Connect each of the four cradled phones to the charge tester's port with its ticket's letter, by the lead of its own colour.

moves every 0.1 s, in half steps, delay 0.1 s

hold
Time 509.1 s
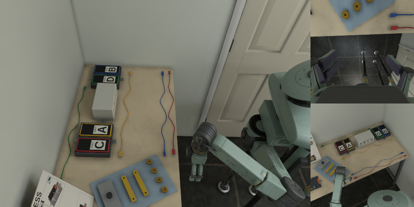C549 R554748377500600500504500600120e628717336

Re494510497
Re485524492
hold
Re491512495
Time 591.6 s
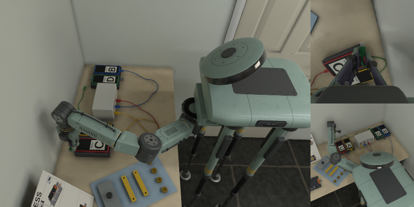C549 R416759409495600501409495541015e502719381

R540498585500540500500e500496502
R551498580500540500500e505498495
R564500568502540498500e513500488
R573502559502540498500e518500483
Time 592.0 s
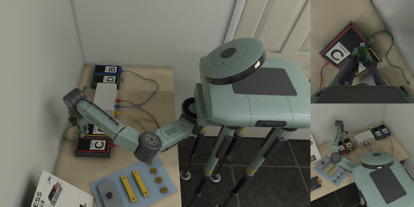C549 R424759427496600502425496566015e503718381

R581502545500540498500
R590500536500540498500
R594502523500540498500
R597502517500540498500e538508469
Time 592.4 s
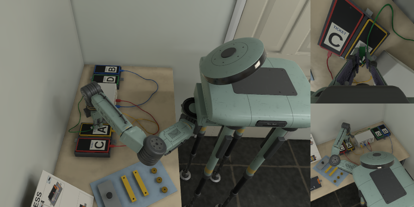C549 R441759438497600503448496585015e508718376

R597502515500540498500e538508470
R595502515500540498500e533512473
R594504523501542496500e525514478
R589504532499540496500
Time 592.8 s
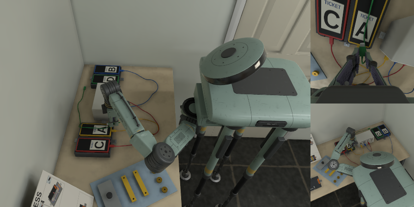C549 R461759442498600503475497597015e516720370

R580506550500532498500
R566510566500522498500
R544512583
R525512595502504498500e445468554
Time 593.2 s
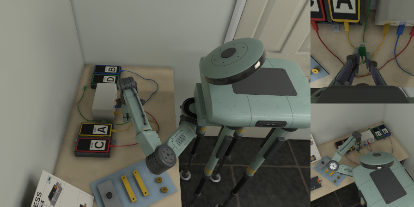C549 R478761452499600503498497600015e515721370

R510512604e426482567
R501514609e412500579
R495514612e415502588
R495514612e416514596
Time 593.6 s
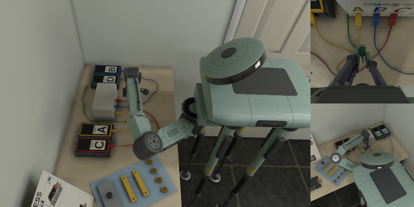C549 R481763473501600503500497600015e500717384

R493516610e427512599
R482520601e442506593
R464520576
R450520545
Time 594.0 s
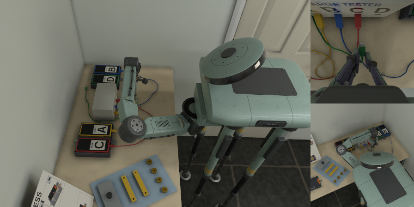C549 R480767496501600502500498600015e485718405

R448518521
R459514508
R478506501
hold
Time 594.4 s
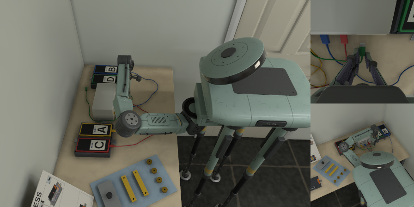C549 R470771502501600503500497600015e481721411

hold
hold
R490502501
R482502502
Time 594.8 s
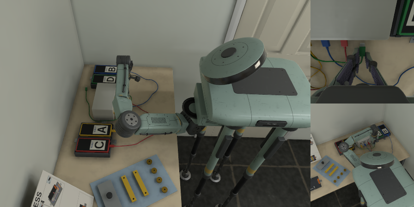C549 R469771502500600503500497600015e481721411

R480502501
R482500500
R486500500
R486500500
